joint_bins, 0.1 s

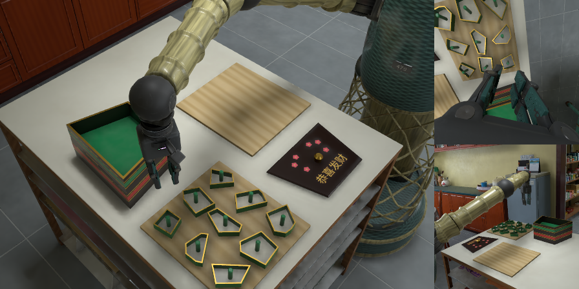R joints 113 21 58 45 -59 -91 -38, 999 -268 240, -1 0 -100, 82 -57 -1, 28. Torso joints 568. Base. Camera 1444 212 1049, -54 -40 -74, -60 80 0

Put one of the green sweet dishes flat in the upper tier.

127 128 125 129 129 132 143 64 128 128 128 128
